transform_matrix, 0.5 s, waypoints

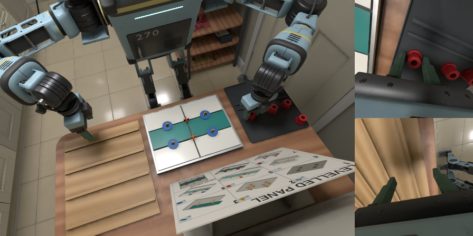R 400 -346 106, 1 1 -100, -100 0 -1, 81. L 506 235 28, 1 -1 -100, -12 99 -1, 38. Base. Camera 811 -108 701, -50 9 -86, 30 95 -7
right matrix: -0.002 -1.000 0.014 0.400 -1.000 0.002 0.007 -0.346 -0.007 -0.014 -1.000 0.106; gripper: 0.081
left matrix: -0.992 -0.124 0.007 0.506 -0.124 0.992 -0.008 0.235 -0.006 -0.009 -1.000 0.028; gripper: 0.038
base: 0.000 0.000 0.000

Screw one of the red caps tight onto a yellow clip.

right matrix: -0.002 -1.000 0.014 0.400 -1.000 0.002 0.007 -0.346 -0.007 -0.014 -1.000 0.105
left matrix: -0.992 -0.125 0.008 0.506 -0.125 0.992 -0.008 0.235 -0.007 -0.009 -1.000 0.028; gripper: 0.000
